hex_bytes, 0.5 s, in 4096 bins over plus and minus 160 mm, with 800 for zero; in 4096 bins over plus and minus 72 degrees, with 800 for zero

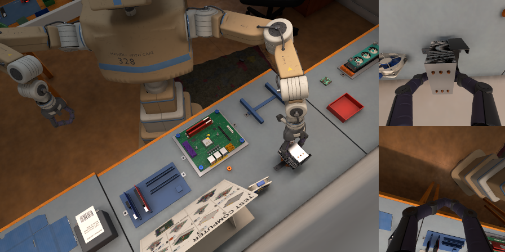R -582 875 505, 0 100 0, 66 0 75, 0, tips 0 -2 138, 0 5 144. L 328 936 372, 18 94 -29, 84 0 54, 39, tips 0 28 145, 0 -28 146. Base. Camera 1866, -7 88 47, 100 8 0

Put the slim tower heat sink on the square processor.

8048027FF800800800FFF8006988EE8009E69B898F611603917801B03CF6800800800800800800800800800
